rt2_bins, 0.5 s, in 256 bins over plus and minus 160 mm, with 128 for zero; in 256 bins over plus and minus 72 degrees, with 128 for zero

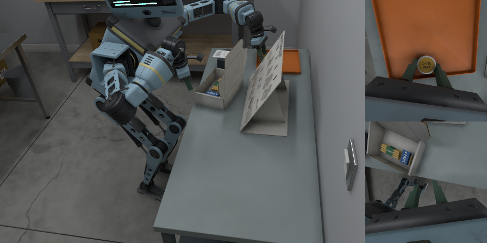R 410 -206 982, 9 26 -96, 57 -80 -17, 33. L 562 364 829, 27 -2 -96, -4 -100 1, 44. Base. Camera 1046 -1347 1832, -40 67 -62, 89 44 -10

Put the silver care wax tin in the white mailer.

0 128 128 128 128 128 128 178 115 108 201 128 128 128 181 128 128 128
